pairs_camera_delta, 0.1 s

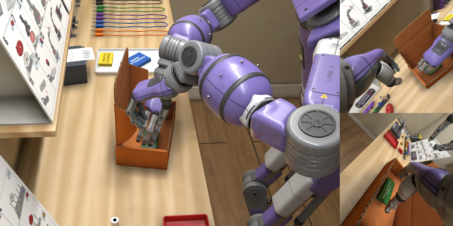R -50 42 1325, -35 74 58, -9 58 -81, 96, tips 15 -11 123, 21 103 125, 4 105 125, -13 105 122. L -44 13 1123, -5 78 62, 96 21 -18, 21, tips 15 -29 125, 21 -64 126, 4 -65 125, -13 -65 121. Base. Camera 909, 4 -78 -62

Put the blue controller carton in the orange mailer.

R: position x=+23 y=-39 z=-19 rotation rx=+0.1 ry=+0.1 rz=-0.1 thumb thumb_x=+0 thumb_y=-2 thumb_z=+0 index index_x=+0 index_y=+3 index_z=-1 middle middle_x=+0 middle_y=+1 middle_z=+0 ring ring_x=+0 ring_y=+1 ring_z=+0 | L: position x=+0 y=+0 z=+0 grip=+1 thumb thumb_x=+0 thumb_y=-1 thumb_z=+0 middle middle_x=+0 middle_y=+0 middle_z=+1 ring ring_x=+0 ring_y=-1 ring_z=+0 | base forward=+0 left=+0 turn_left=+0.0
